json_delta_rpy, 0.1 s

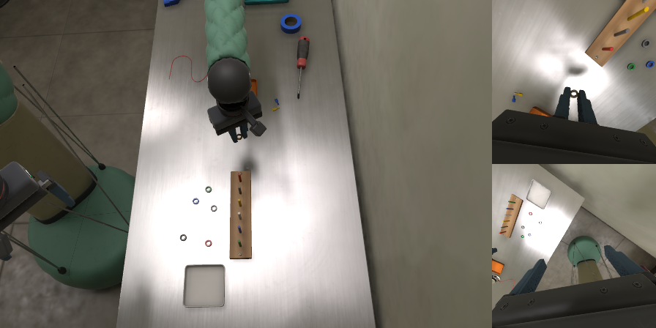R 540 43 323, 0 0 -100, 0 -100 0, 110. L 540 465 71, 0 0 -100, -34 -94 0, 15. Camera 941 170 905, -36 27 -89, 71 70 -7

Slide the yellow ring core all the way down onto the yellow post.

{"right": {"position": {"x": 0.0, "y": 0.1, "z": 0.0}}, "left": {"position": {"x": 13.7, "y": -13.3, "z": 2.9}, "grip": 0.00}}
